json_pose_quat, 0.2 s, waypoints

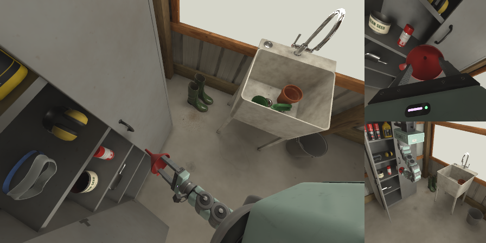R 361 -72 986, 92 -25 -30, 8 -63 77, 83. Base. Camera 244 -50 1734, 16 -33 -93, -90 -43 0
{"arm": {"position": [0.361, -0.072, 0.986], "rotation": [0.334, 0.762, 0.268, 0.486], "gripper": 0.083}, "base": [0.000, 0.000, 0.000]}

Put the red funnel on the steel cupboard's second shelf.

{"arm": {"position": [0.361, -0.071, 0.986], "rotation": [0.334, 0.761, 0.269, 0.486], "gripper": 0.110}, "base": [-0.005, 0.003, 0.019]}
